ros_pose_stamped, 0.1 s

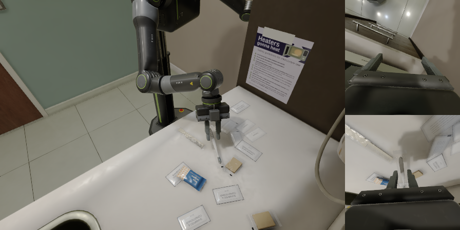R 551 -467 65, 28 -32 -90, 76 65 0, 25. L 607 429 91, 0 0 -100, 0 100 0, 110. Camera 724 -884 616, -47 54 -70, 80 59 -8
right_pose: {position: {x: 0.5512, y: -0.4672, z: 0.0650}, orientation: {x: 0.409, y: 0.886, z: -0.090, w: 0.199}}
right_gripper: {position: 0.0254}
left_pose: {position: {x: 0.6067, y: 0.4285, z: 0.0906}, orientation: {x: 0.000, y: -1.000, z: 0.000, w: 0.001}}
left_gripper: {position: 0.1100}

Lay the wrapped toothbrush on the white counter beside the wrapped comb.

right_pose: {position: {x: 0.5113, y: -0.4991, z: 0.0652}, orientation: {x: 0.420, y: 0.882, z: -0.093, w: 0.193}}
right_gripper: {position: 0.0234}
